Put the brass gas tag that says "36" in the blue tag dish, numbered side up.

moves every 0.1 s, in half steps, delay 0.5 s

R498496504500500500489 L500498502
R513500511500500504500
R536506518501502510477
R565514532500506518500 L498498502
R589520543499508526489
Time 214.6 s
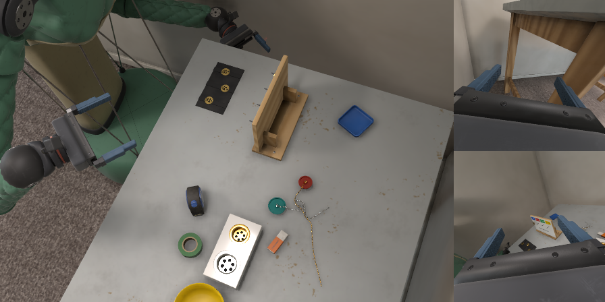C565 R418728373586511550548519414110e292816369 L483859496560507420420497440110e330844575

R600522550499512530500
R602524552497514530489
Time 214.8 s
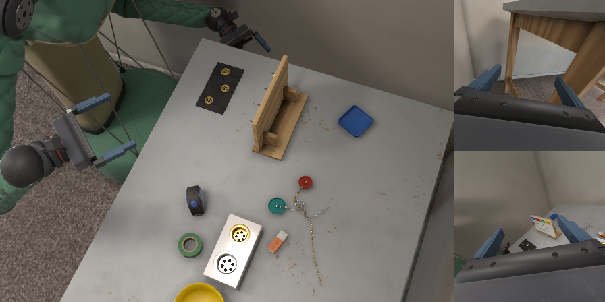C565 R418728373585512551548519414099e292816368 L483859497560507420420497440110e330844575

R590522551495516527500
R575518547492516523500
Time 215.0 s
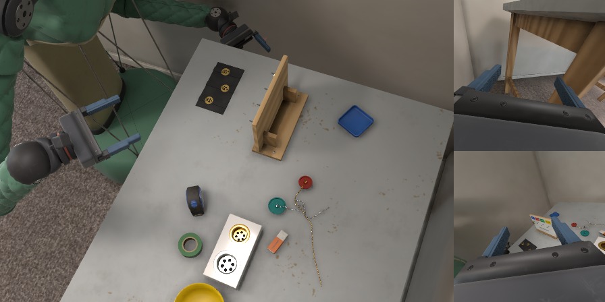C565 R425730376585517549545522414087e293811363 L483859497560507420420497440110e330844575

R563516542492514521500
R552514535494514517488
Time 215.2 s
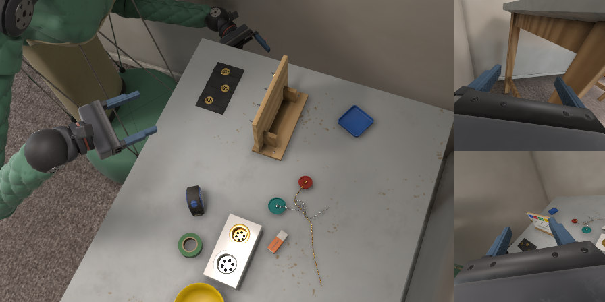C565 R435733381585526546540527412076e295800352 L483859497560507420420497440110e330844575

R541512528493512515500e537388444
R530508523495510511500e532408459
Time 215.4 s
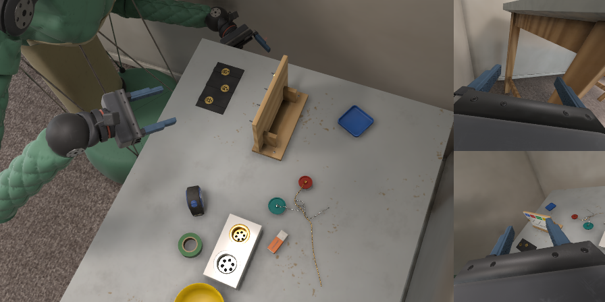C565 R445735386584535541532529410065e299787341 L483859497560507420420497440110e330844575

R526506521495510511500e548454473
R526508521495510511500e569518491
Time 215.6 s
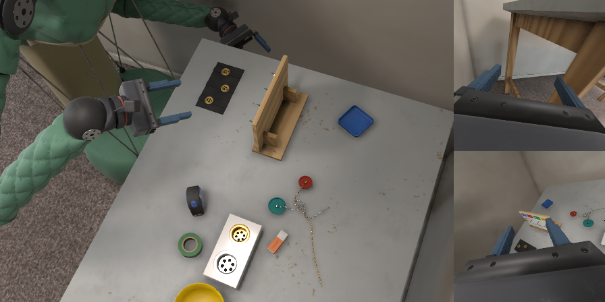C565 R452737390583542536526529408065e304775332 L483859497560507420420497440110e330844575

R528508523493510511489e587552503
R533512527491512511500e606572515
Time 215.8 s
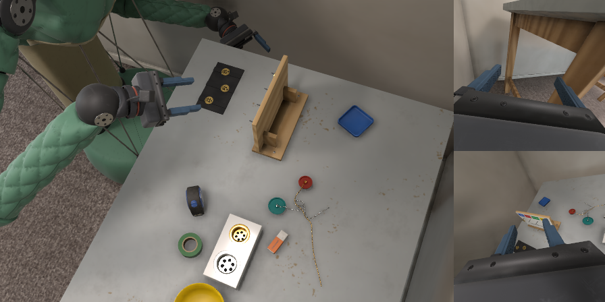C565 R457739393582549531519528406053e309764326 L483859496560507420420497440110e330844575

R536516535489516513500e620568518
R538516540487518515500
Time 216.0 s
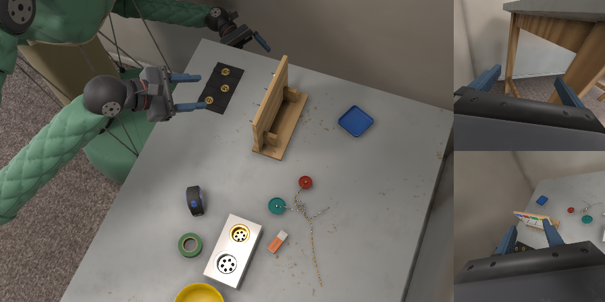C565 R459740395581551528516527405053e313758323 L483859497560507420420497440110e330844575

R541520546485522516500
R541528552482526516500
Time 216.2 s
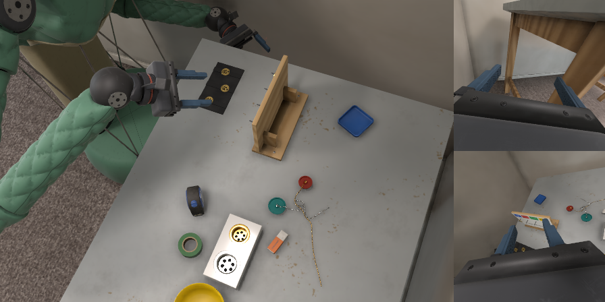C565 R462741397580555524511525404042e322763323 L483859497560507420420497440110e330844575

R540536560478530516500
R535540565476530517500
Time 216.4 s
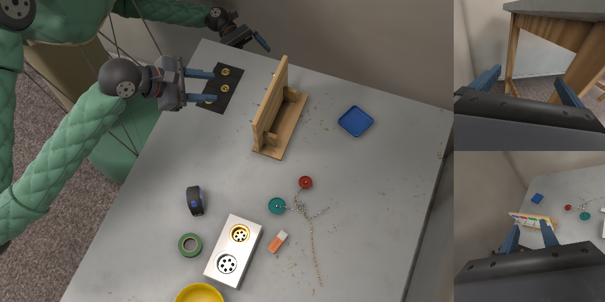C565 R466744400579559518505522403042e334770325 L483859496560507420420497440110e330844575

R528552574475532513500e643508546
R520562576477530508500e622472530
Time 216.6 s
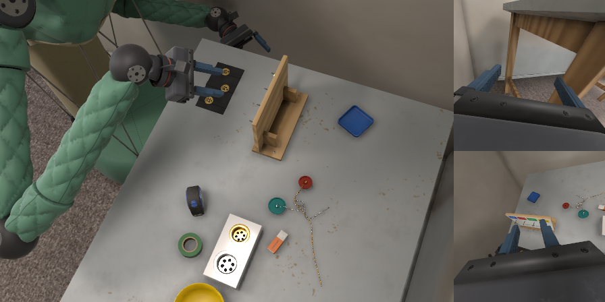C565 R470746404576564509497518402042e349774327 L483859496560507420420497440110e330844575

R514570577480526502500e598454516
R510578577485520495500e582454516
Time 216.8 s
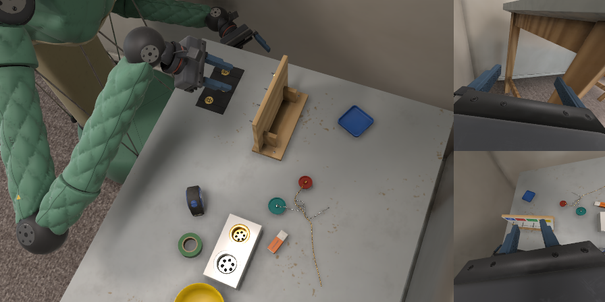C565 R475750409573568497486510401042e365778332 L483859497560507420420497440110e330844575

R505582572493514491500e562456512
R502578564497508488500e549456505
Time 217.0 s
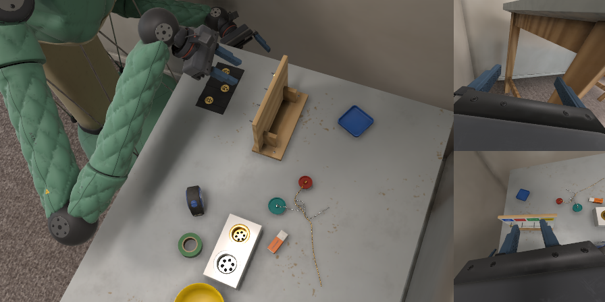C565 R478755417568571483475500403042e381780337 L483859497560507420420497440110e330844575

R503568554501502488500e536458500
R502558544505498489500e526460497
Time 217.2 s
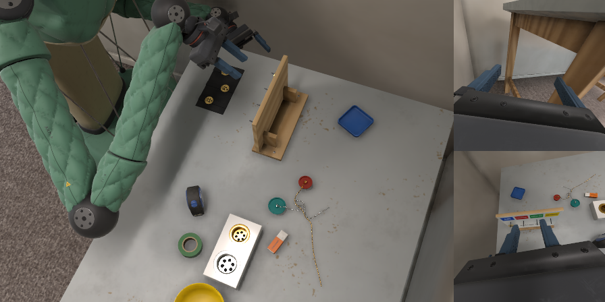C565 R480764426565569469464492407042e392775339 L483859497560507420420497440110e330844575

R503546534505498491500e520470498
R503536528505498491500e524456496
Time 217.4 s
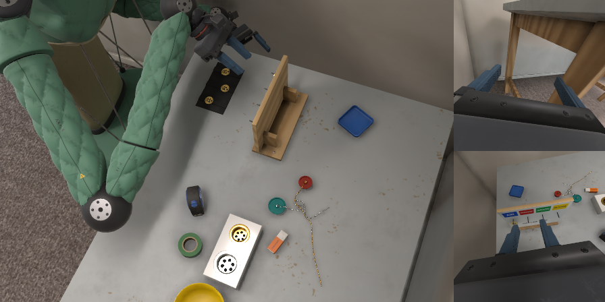C565 R481771432566566465460491409042e399771341 L483859497560507420420497440110e330844575

R502526522503498494500e525444493
R502516516504498496500e523440494
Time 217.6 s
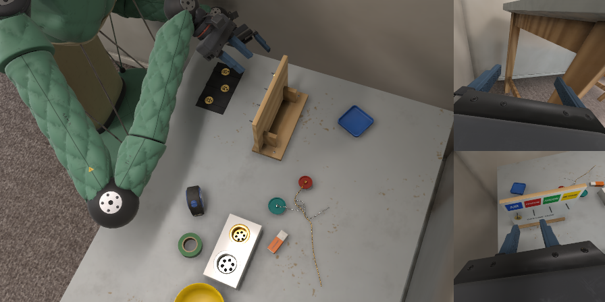C565 R481778437569563463458493409042e403766341 L483859497560507420420497440110e330844575

R499508510e513460493
R499504506502498500500e508474497
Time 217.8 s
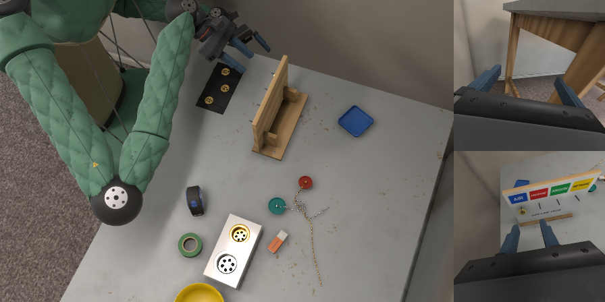C565 R482784441571561465459496409042e406763341 L483859497560507420420497440110e330844575

hold
hold
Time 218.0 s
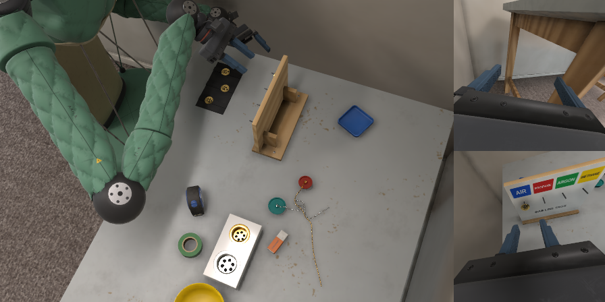C565 R482787443573559466459498409042e409757341 L483859497560507420420497440110e330844575

hold
hold
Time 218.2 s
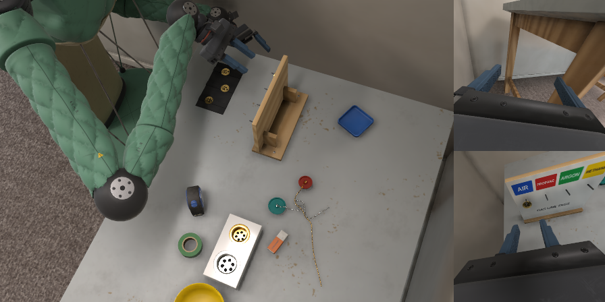C565 R482788444574559467459500409042e411752341 L483859497560507420420497440110e330844575

hold
R496496504
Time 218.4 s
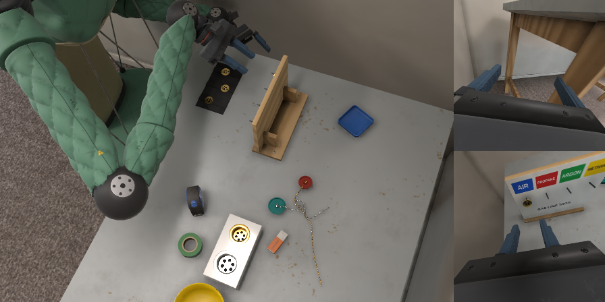C565 R482789444574559468460500408042e411751341 L483859497560507420420497440110e330844575

R496494504
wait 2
R502498502500500500494
R512502497
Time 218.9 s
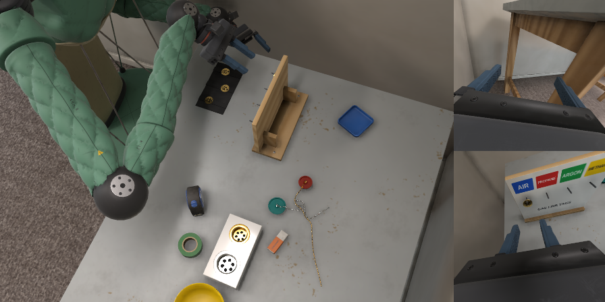C565 R482789444574559468460500408042e411751341 L483859497560507420420497440110e330844575

R525506489
R537510484
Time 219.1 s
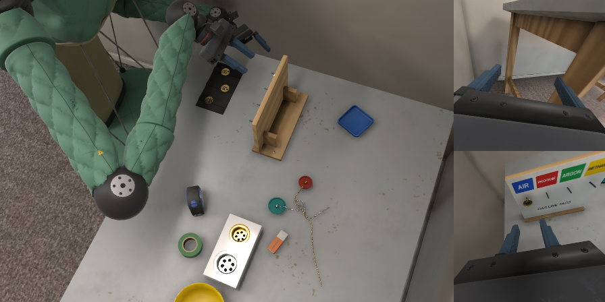C565 R482788444574559468460500408042e411751341 L483859497560507420420497440110e330844575

R544512479500502498500e496496496
R546514479e498492496
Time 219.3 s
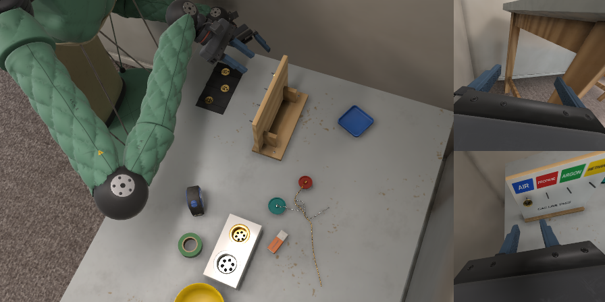C565 R482788444574559468460500408042e411751341 L483859497560507420420497440110e330844575

R544512479
R536510482
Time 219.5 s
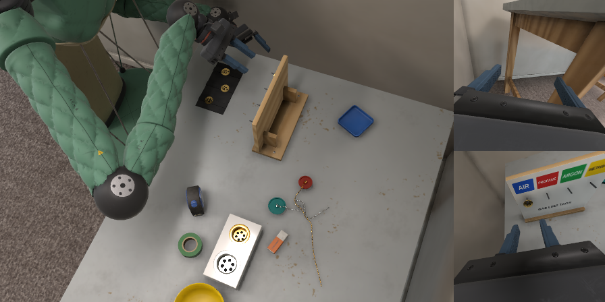C565 R484789443574559468460500408036e411751340 L483859497560507420420497440110e330844575

R527508487
R517504492
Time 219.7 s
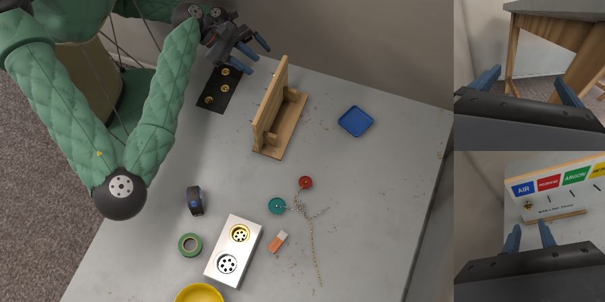C565 R488790441574559468460500408036e410751340 L483859497560507420420497440110e330844575

R510500497
hold
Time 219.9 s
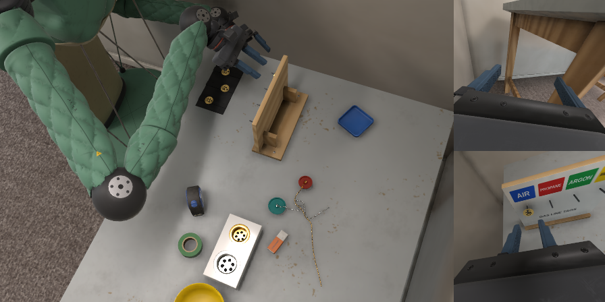C565 R494792439574559467459500409036e410750340 L483859497560507420420497440110e330844575

hold
R500496504498500500464
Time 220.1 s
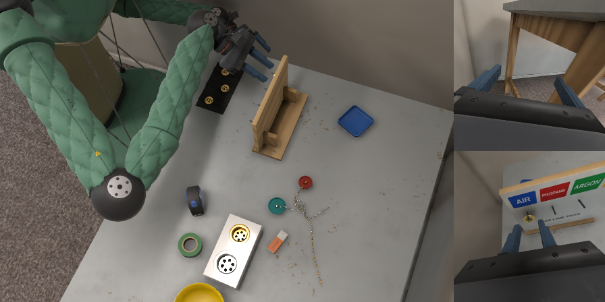C565 R496793437574559467459500409036e410750339 L483859497560507420420497440110e330844575

hold
R498498502
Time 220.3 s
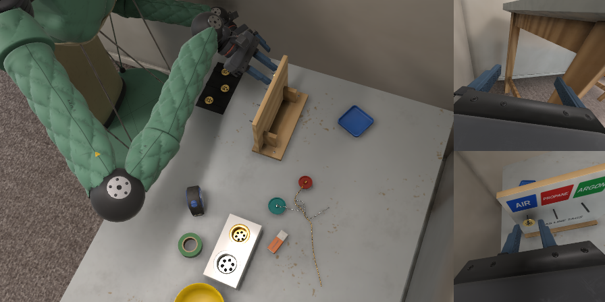C565 R498794436574559467459500409036e410750339 L483859497560507420420497440110e330844575

hold
hold
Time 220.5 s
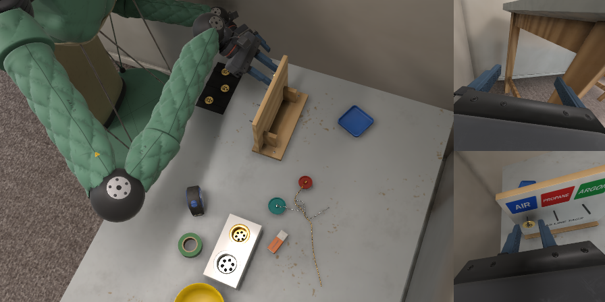C565 R498794436574559467459500409036e410750339 L483859497560507420420497440110e330844575

hold
R494496505
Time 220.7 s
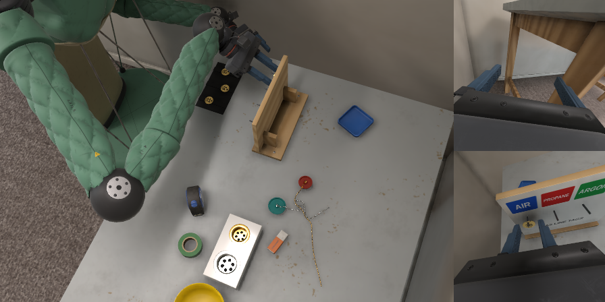C565 R499794436574559467459500409036e410750340 L483859497560507420420497440110e330844575

R488494505
R481492510e500498498
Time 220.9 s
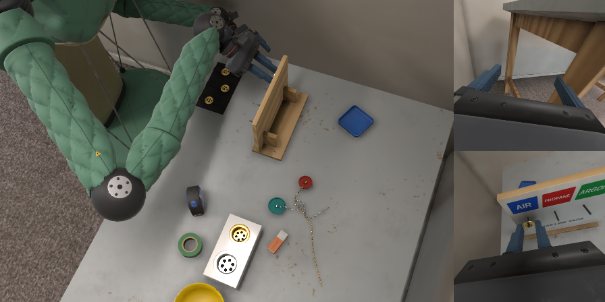C565 R499794436574559467459500409024e410750340 L483859497560507420420497440110e330844575

R473488513e502492498
R460480520498496504500e502486496
R450468523495490509500e502478496
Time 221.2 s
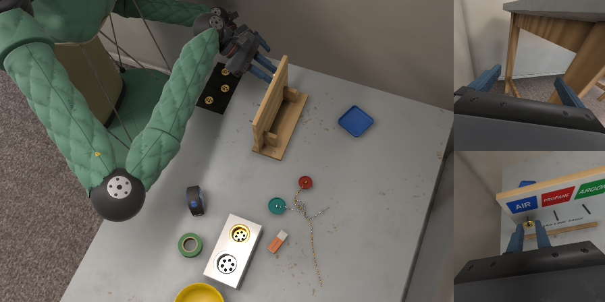C565 R498794436574558467459500409024e410750340 L483859497560507420420497440110e330844575

R458440520486478520500e505446491
R477412510479468528500e505412485
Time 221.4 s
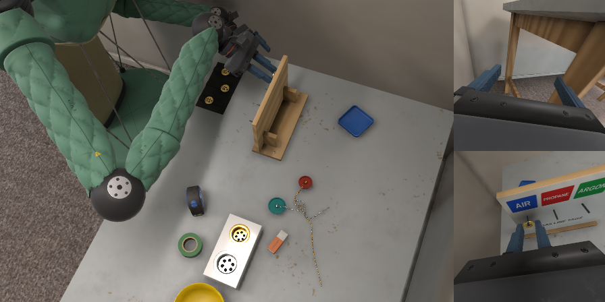C565 R497794437574559467459500409024e410750339 L483859497560507420420497440110e330844575

R504396500475462535500e500390480
R525396489476458537500e494390484
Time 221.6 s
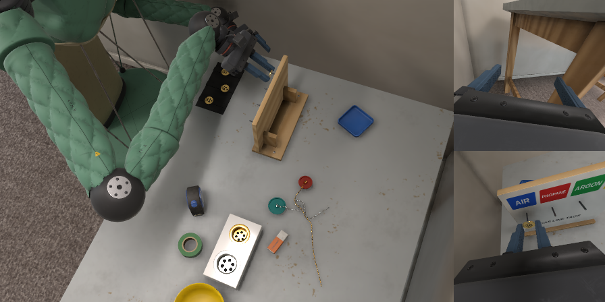C565 R494792438574559467460500409024e410749339 L483859497560507420420497440110e330844575

R552410479474458539500e497398488
R571430467474458537500e500414498 Le508504499
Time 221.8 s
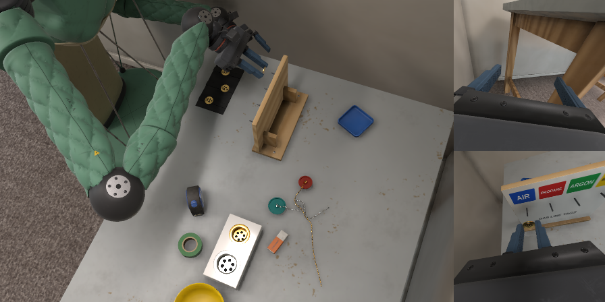C565 R489789440573561469464496407024e410744338 L483859497560507420420497440110e330844575

R587458461474458537500e509432505
R596476456474458537500
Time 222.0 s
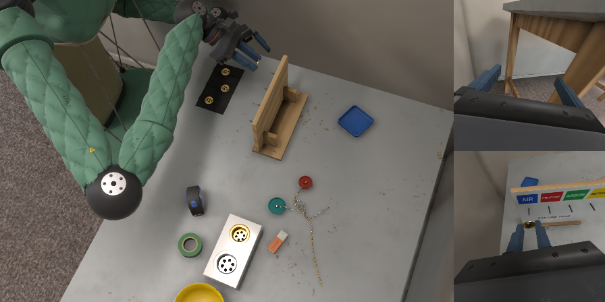C565 R487779440570566473477484404024e411733337 L483859497560507420420497440110e330844575

R600490456474456537500
R600498456474456537500
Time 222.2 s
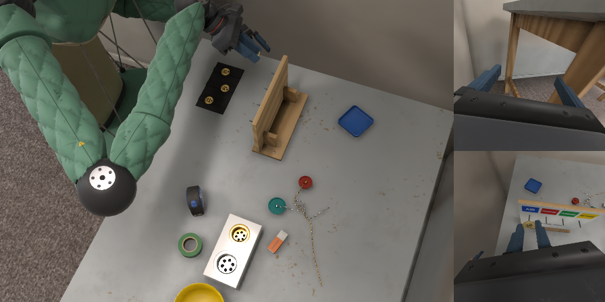C565 R491769439565573476495473404024e410722335 L483859497560507420420497440110e330844575

R598508456474456537500
R594520458473458535500e559478546
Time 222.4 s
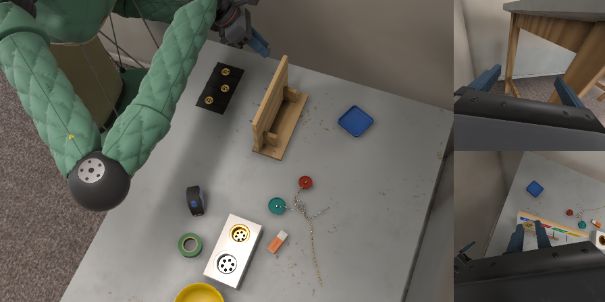C565 R499763435558578478512465407024e411714336 L483859497560507420420497440110e330844575

R592534459473458535500
R589548461472456537500
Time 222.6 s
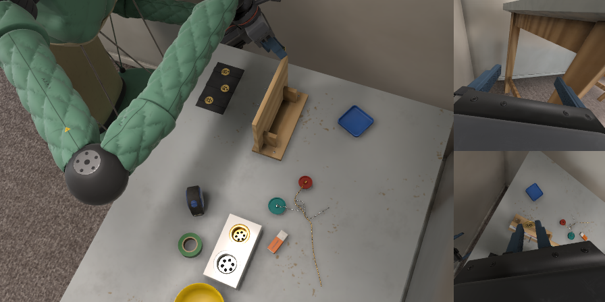C565 R509762430550584479531459414024e414710338 L483859497560507420420497440110e330845575

R579566466472456537500
R567578471472456537500
